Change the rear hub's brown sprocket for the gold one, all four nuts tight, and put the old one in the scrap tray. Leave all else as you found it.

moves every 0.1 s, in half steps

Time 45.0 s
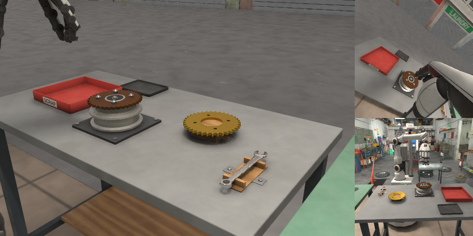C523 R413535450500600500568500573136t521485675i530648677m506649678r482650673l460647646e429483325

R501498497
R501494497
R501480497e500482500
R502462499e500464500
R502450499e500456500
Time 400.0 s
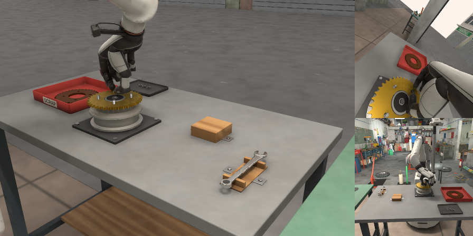C523 R452582491502600501435500576007t524546654i525588657m508561605r486557594l470555584e401480410

R497500499497442503500
R499500498497470503500
R499500498
hold
hold
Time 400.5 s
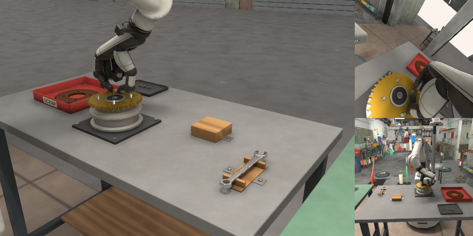C523 R452582491501600501417500555007t524546654i525588657m508561605r486557594l470555584e406484415

R499502498t500503500i500497500
Rt500505500i500495500
R499502496500502500500
Rt500503500i500495500
R501502497500502500500t500498500i500495500
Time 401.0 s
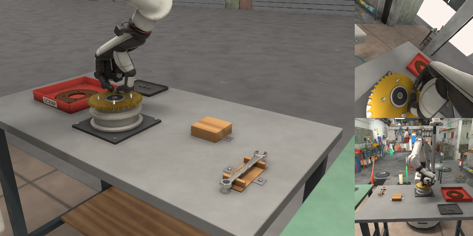C523 R452582491500600500417500556001t524550654i525584656m508561605r486557594l470555584e406484415

R501502497500504500500t500499499i500499499m500501500
R501502496500518500500t501502498i501497498m500501498r500500497l501501498
R501502496500538500500t501505498i501495497m500500495r500500496l501501496
R501500496499562498500t501506498i501494498r500500496
R501498496501582497500t501503500i500498500m500500495r500500496l501501496
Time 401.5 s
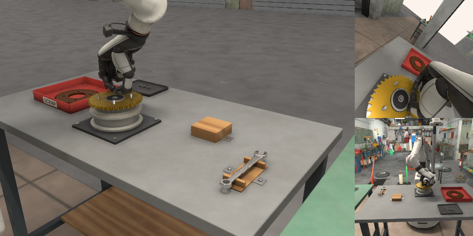C523 R453583491500600499436501577000t524551653i526580655m509561601r486557590l470556581e402480411

R500496494502590499500m500500496r500500496l500501497
R500498494504588499500m500500496r500501496l500501497
R499498496503580497500i500498499m500501497
R496498495501570496500m500501499r500501499
R497500497501562496500
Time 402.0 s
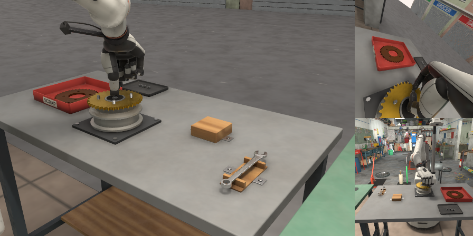C523 R453582490499600500502500600000t524551654i526580655m509562595r486558586l470558577e385472398

R497500497501554497500m500500501l500500501
R497498497501548497500i500498500
R497500497501540496500
R497500499501536497500
R497500499499532498500
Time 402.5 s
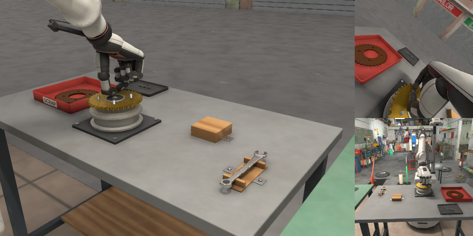C523 R453582490499600501549499587000t524551654i526580656m509562596r486558586l469558578e377471393

R497500499499528498500
R497500499499526498500
R497500499499524498500
R497500499499526498500
R497500499500528500500
